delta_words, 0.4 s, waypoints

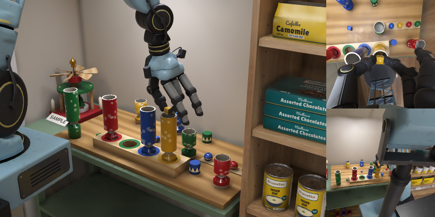R 10 485 1208, 13 99 10, 70 -2 -72, 16, tips 0 -22 175, 30 95 176, 0 17 177, -30 96 176. Camera 717, 0 38 93, 100 1 0

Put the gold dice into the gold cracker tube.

R down 2 near 2 open 4t500498500i500502500m500502500r500500499
